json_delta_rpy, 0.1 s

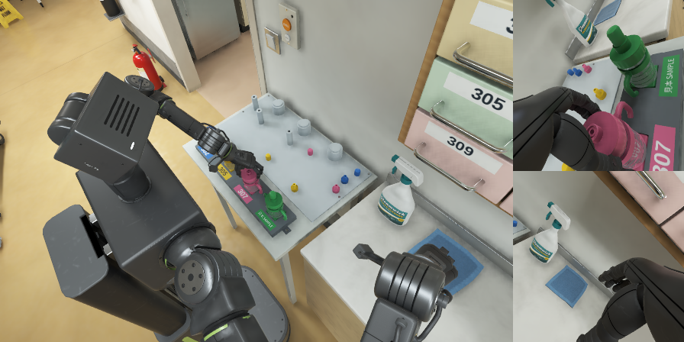R 376 -426 389, 0 0 -100, 100 0 0, 81, tips 13 -10 103, 18 89 104, 3 90 105, -11 90 102, -24 88 86. L 359 158 100, -1 2 -100, -74 67 2, 50, tips 13 -9 105, 20 -71 105, 5 -72 105, -8 -34 53, -18 -33 48. Base. Camera 101 -452 1009, 26 54 -80, 79 -60 -15

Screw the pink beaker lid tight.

{"left": {"position": {"x": 0.0, "y": 0.0, "z": -0.4}, "rotation": {"roll": 0.2, "pitch": 0.0, "yaw": -8.7}, "grip": 0.44}}
